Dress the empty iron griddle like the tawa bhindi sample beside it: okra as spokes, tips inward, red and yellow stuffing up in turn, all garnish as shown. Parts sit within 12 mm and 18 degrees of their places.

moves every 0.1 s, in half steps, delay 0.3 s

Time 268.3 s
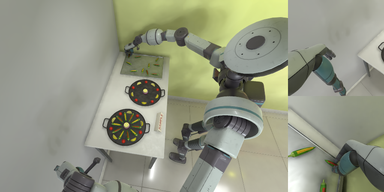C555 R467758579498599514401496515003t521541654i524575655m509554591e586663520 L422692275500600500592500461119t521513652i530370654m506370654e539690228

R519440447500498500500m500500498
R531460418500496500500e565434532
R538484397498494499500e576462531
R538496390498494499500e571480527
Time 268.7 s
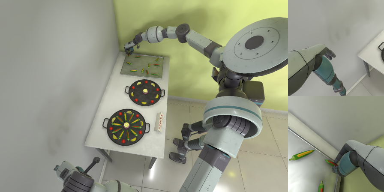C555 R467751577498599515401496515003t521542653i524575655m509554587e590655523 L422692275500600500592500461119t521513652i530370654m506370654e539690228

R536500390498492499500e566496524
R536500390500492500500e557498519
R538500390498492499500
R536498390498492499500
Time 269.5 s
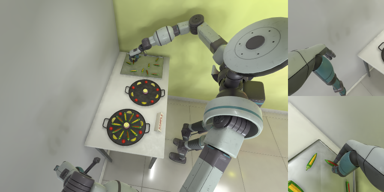C555 R483745536496599515400495506003t521541653i524575655m509554586e614643533 L422692275500600500592500461119t521513652i530370654m506370654e539690228

R538502390498492499500e516506503
R536498390498492499500e510508501
R538504390499492497500e504510501
R537504392499492497500e498512499
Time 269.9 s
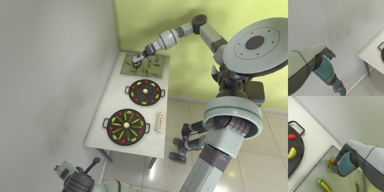C555 R491746513495599515400495500003t521541653i524575655m509554586e620644534 L422692275500600500592500461119t521513652i530370654m506370654e539690228

R537502394500494500500e494512498
R533504397500494500500
R530514413
R521524435498496499500
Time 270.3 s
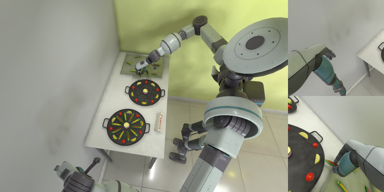C555 R499746491495599514400496494003t521541653i524575655m509554586e622647534 L422692275500600500592500461119t521513652i530370654m506370654e539690228

R512524462
hold
hold
hold
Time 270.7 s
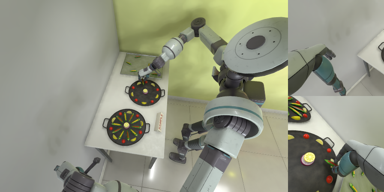C555 R506748473494599514401495491003t521541653i524575655m509554586e619650534 L422692275500600500592500461119t521513652i530370654m506370654e539690228

hold
R502510501
R501522503500498500500
R501530503
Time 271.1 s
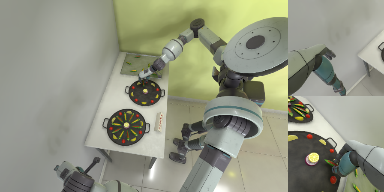C555 R506749471494599514401495491003t521541653i524575655m509554586e619652533 L422692275500600500592500461119t521513652i530370654m506370654e539690228

R499530502500498500500e490508499
R499526502
R500522500
R498512499
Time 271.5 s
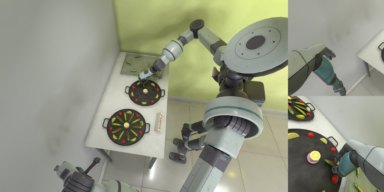C555 R507753471494599514401496490003t521541653i524575655m509554586e618654533 L422692275500600500592500461119t521513652i530370654m506370654e539690228

R501510498
R500506500
hold
hold
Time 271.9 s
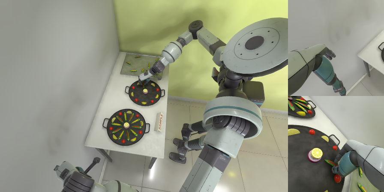C555 R506758471494599514401496489003t521541653i524575655m509554586e617655533 L422692275500600500592500461119t521513652i530370654m506370654e538690228

hold
Rt500502499i500498499
Rt500501500i500499500
Rt500499500i500501500
hold
Rt500499500i500501500
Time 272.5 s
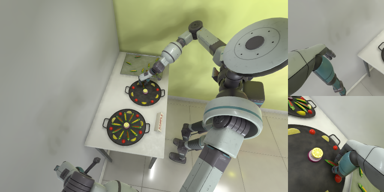C555 R506758471494599514401496489003t521541653i524575655m509554586e617656533 L422692275500600500592500461119t521513652i530370654m506370654e538690228

Rt500498500i500501500
Rt500495500i499504500
Rt500494500i499505500
Ri500503500
Rt500495501
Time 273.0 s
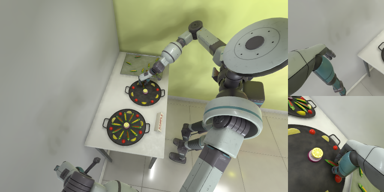C555 R506758471494599514401496489005t521540653i524577655m509554586e617656533 L422692275500600500592500461119t521513652i530370654m506370654e538690228

R500496500t501496501i500499500
R500480500t501497501
R503462505t501500500m500500501
R508444520500502500500t500502500m500500503
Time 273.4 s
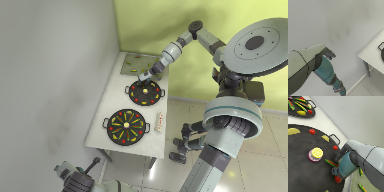C555 R506758471494599514401496489012t521536653i524581655m509554586e617656533 L422692275500600500592500461119t521513652i530370654m506370654e538690228

R520442542498508499500m500499504e549464510
R533458572496512499500t500502500m500499504e572468511
R544478592494516498500m500500503e587480511
R547494601492522499500m500501502e590494508
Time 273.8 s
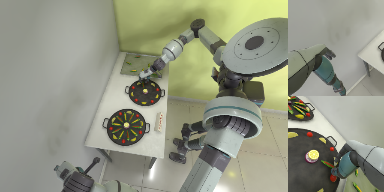C555 R507750474494599514401496490012t522535653i523580655m509554588e620652534 L422692275500600500592500461119t521513652i530370654m506370654e538690228

R547500601490524499500m500501502e589502504
R544496603492526499500e586500501
R548500604492528499500e578498498
R549502602489530501500e577502496
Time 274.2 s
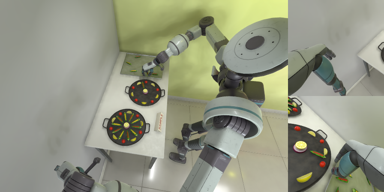C555 R516746492496599509400496504011t522536653i523580655m509554592e636648536 L422692275500600500592500460119t521513652i530370654m506370654e539691228

R546498603489530501500e571502494
R546498603491528501500e566500492
R551504603491528501500e560504490
R547498601492530504500e563502489
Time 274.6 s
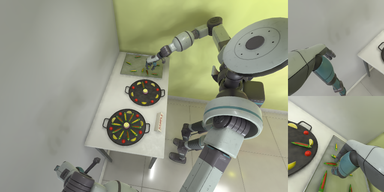C555 R525745514497600502403497524011t522536653i523580655m509554593e654648536 L422692275500600500592500461119t521513652i530370654m506370654e539691228

R549498602492528504500
R549502602492526504500
R547500601493522502500
R544500596495520503500
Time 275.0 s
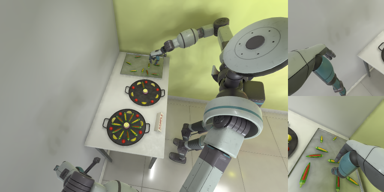C555 R535745535495600496410497544011t522536653i523580655m509554593e667649534 L422692275500600500592500461119t521513652i530370654m506370654e539690228

R540504584497516503500
R532516563497512501500
R519518540
R508514520
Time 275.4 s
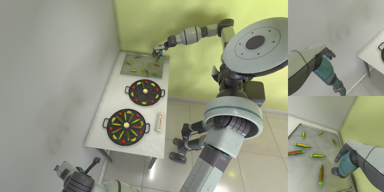C555 R544745555492599492418498557011t522536653i523580655m509554593e676649532 L422692275500600500592500461119t521513652i530370654m506370654e539690228

hold
hold
hold
R496510499500498500500t500498500i500502500
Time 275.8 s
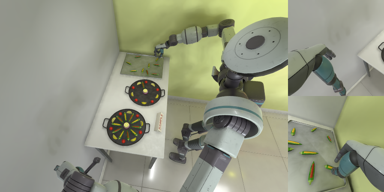C555 R548748563492599491420499560011t522536653i523580655m509554593e678650532 L422692275500600500592500461119t521513652i530370654m506370654e539690228

R492524498499496502500t499497500i499503500
R494536498
R497538501t500498500
R500532500
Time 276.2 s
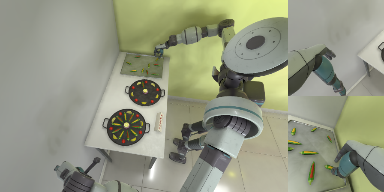C555 R547749562492599491420499559012t522535653i523581655m509554593e677650532 L422692275500600500592500461119t521513652i530370654m506370654e539690228

R500526500
R501520498
R500514500
hold
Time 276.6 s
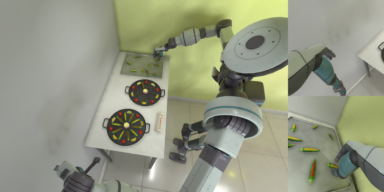C555 R547757562491599491419498559016t521533653i523583655m509554593e674651533 L422692275500600500592500461119t521513652i530370654m506370654e539690228

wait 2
Rt500501500
Rt500503500i500497500
R500502500t500506500i501494500
Ri501493500
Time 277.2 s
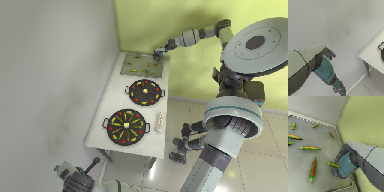C555 R547759562491599491419498559016t521533653i523583655m509554593e673651533 L422692275500600500592500461119t521513652i530370654m506370654e539690228

Rt500506500i501493500
R499504502t500505500i501494500
Rt500505500i501494500
Rt500503499i500496499
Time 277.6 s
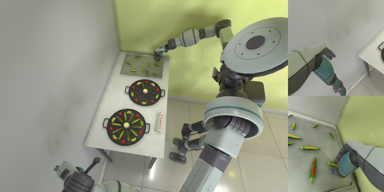C555 R547759562491599491419498559008t521537654i524576655m509554593e673651533 L422692275500600500592500461119t521513652i530370654m506370654e539690228

Rt500504498i500496498m500500497
R500502500m500499496
R500486500m500500496
R499466497m500500496
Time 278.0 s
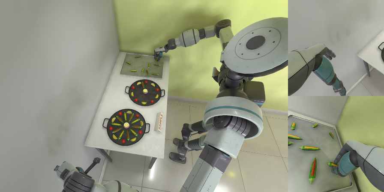C555 R547759562491599491419498559005t521539654i524573656m509554593e673651533 L422692275500600500592500461119t521513652i530370654m506370654e539690228

R495444484502498501500
R491436463500496500500
R484448434500492500500
R475470408500490500500
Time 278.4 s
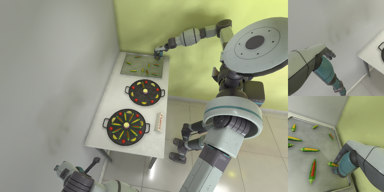C555 R546755562491599491419498559005t521539653i524573655m509554587e674651533 L422692275500600500592500461119t521513652i530370654m506370654e539690228

R472490392501488498500e490496505
R471498390498486499500e481494506
R470498391498484499500e472494508
R471500390498482499500
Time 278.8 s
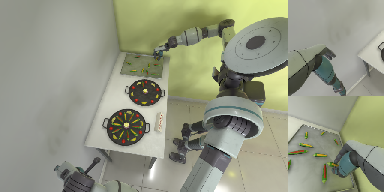C555 R543745547492599491416498554004t521539653i524573655m509554586e677650532 L422692275500600500592500461119t521513652i530370654m506370654e539690228

R471500390500480500500
R473504388500480500500
R471500390498480499500
R471500390498480499500
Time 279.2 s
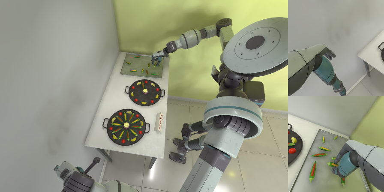C555 R537745524493599490410498544004t521539653i524573655m509554586e672649533 L422692275500600500592500461119t521513652i530370654m506370654e539690228

R470500391498480499500e440496510
R473502390498478499500e436498509
R471500390499478502500e430498507
R473502388500480500500
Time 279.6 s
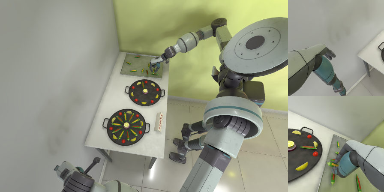C555 R532745501495599490405498530004t521539653i524573655m509554586e663650535 L422692275500600500592500461119t521513652i530370654m506370654e539690228

R471500390500480500500
R471500390498480499500e416506500
R471500390498480499500e410502498
R473500390498482499500e406506492
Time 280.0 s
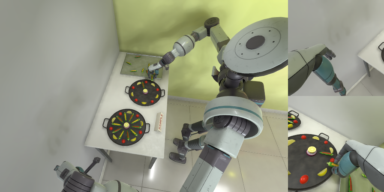C555 R527745478496599489401498516004t521539653i524573655m509554586e649650536 L422692275500600500592500461119t521513652i530370654m506370654e539690228

R473502390500484500500e406512491
R471500390499486502500e402514483
R473502395499486502500e402514479
R475508402498488499500e407518476
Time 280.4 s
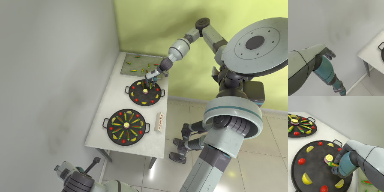C555 R521746455499599488400499502004t521539653i524573655m509554586e630651535 L422692275500600500592500461119t521513652i530370654m506370654e539690228

R480518424498492499500e427524478
R485522449499496502500e449524481
R495520475e476518490
Re495508496
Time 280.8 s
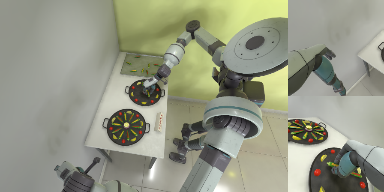C555 R516747433500599488400499493004t521539653i524573655m509554586e609654531 L422692275500600500592500461119t521513652i530370654m506370654e538690228

hold
hold
hold
hold
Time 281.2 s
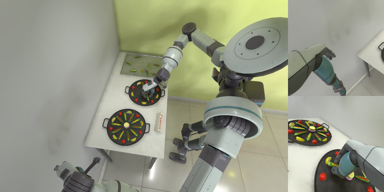C555 R515750428499599488400498492004t521539653i524573655m509554586e602657528 L422692275500600500592500460119t521513652i530370654m506370654e539690228

R497510501500498500500
R497522501500496500500
R498530499
R500530500500498500500
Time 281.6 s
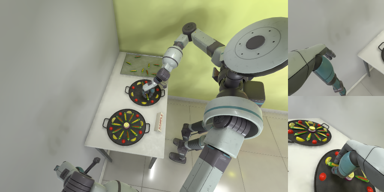C555 R515750428499599488400498492004t521539653i524573655m509554586e603657528 L422692275500600500592500461119t521513652i530370654m506370654e539690228

R500526500
R500522500t501504499m500500499
R500516500
R500510500
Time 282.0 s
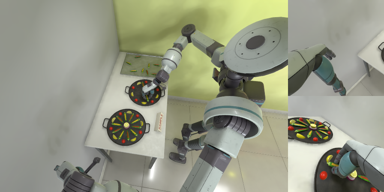C555 R515756429499599488401498490004t521539653i524573655m509554586e602660528 L422692275500600500592500461119t521513652i530370654m506370654e539690228

hold
R500502500
hold
hold
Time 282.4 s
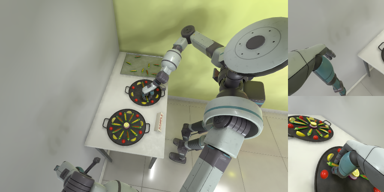C555 R515759429499599488401498490004t522539653i524573655m509554585e602663527 L422692275500600500592500461119t521513652i530370654m506370654e539690228

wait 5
Rt500502500i500498500
Rt500501500i500499500
Rt500499500i500500499
Ri500501500
Rt500498500i500501500
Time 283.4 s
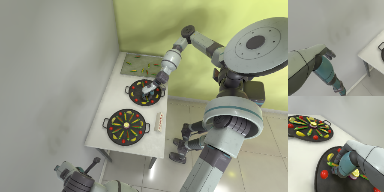C555 R514759429499599488401498490005t522539653i524574655m509554585e602663527 L422692275500600500592500461119t521513652i530370654m506370654e539690228

Rt500498500i500501500
Rt500495500i500503499
Rt500495500
Rt500495500
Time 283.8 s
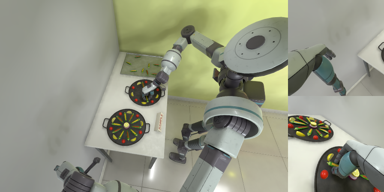C555 R514759429499599488401498490006t521538653i524575655m509554585e602663527 L422692275500600500592500461119t521513652i530370654m506370654e539690228

hold
R500496500t500497501
R500480500
R499458508t500499501m500500501e504468506
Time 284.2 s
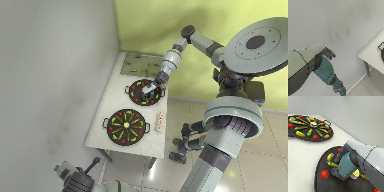C555 R514759429499599488401498490011t521535652i524578654m509554585e602663527 L422692275500600500592500461119t521513652i530370654m506370654e539690228

R496440524500504500500t500503500i499502501m500500503e517452512
R493440548500510500500t500504500m500499504e534450517
R489456579500516500500m500499504
R489480604501524498500m500500503
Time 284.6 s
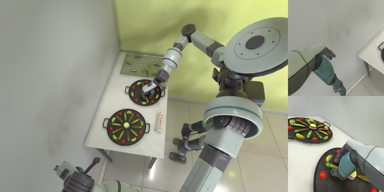C555 R514753430499599488400498490013t521532653i524578654m509554586e603660528 L422692275500600500592500461119t521513652i530370654m506370654e539690228

R486492615500530500500m500501503
R485498617500532500500e556492514
R486500615500536500500e548492509
R484498613500538500500e540496507
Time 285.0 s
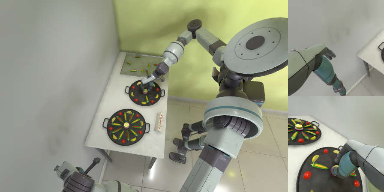C555 R512745447498599488400498504010t521536653i523580655m509553591e613653532 L422692275500600500592500461119t521513652i530370654m506370654e539690228

R486500607502538501500e532500504
R489504606503538499500e524502504
R486498603502540501500e518500504
R489500599500540500500e512502502
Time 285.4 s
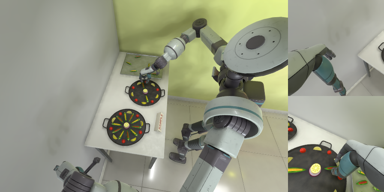C555 R508745471495599488404498529011t521536653i523580655m509554592e623652534 L422692275500600500592500461119t521513652i530370654m506370654e539690228

R489502597503540499500e508502502
R487498597503540499500e502500501
R486500594502538501500e496502499
R486500594502538501500e494502498
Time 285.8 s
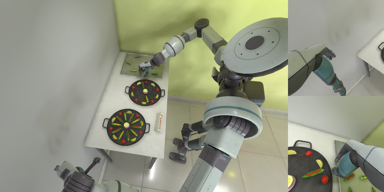C555 R506745492492599490417499555011t521536653i523580655m509554592e628652535 L422692275500600500592500461119t521513652i530370654m506370654e539691228

R487502597502540501500e488502498
R487502599502540501500e482500498
R486502603503538499500
R485498604503538499500
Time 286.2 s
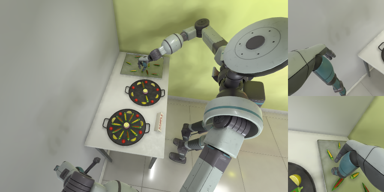C555 R502745512490599493435499576011t521536653i523580655m509554592e628652535 L422692275500600500592500461119t521513652i530370654m506370654e539690228

R486500609500540500500
R485500611502538501500e470502495
R484500613502534501500e465498493
R484500613503532499500e463500492
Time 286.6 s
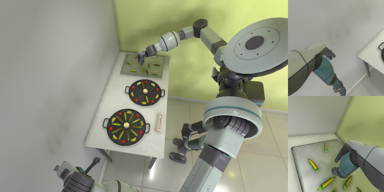C555 R499745534489599496459499591011t521536653i523580655m509554592e625653535 L422692275500600500592500461119t521513652i530370654m506370654e538690228

R486500609502528501500e463506492
R488506595502522501500e463510492
R489512574502516501500
R495520549503510499500
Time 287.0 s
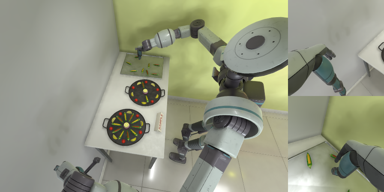C555 R496745557488599499482499598011t521536653i523580655m509554592e618653533 L422692275500600500592500461119t521513652i530370654m506370654e539690228

R498516520
hold
hold
hold
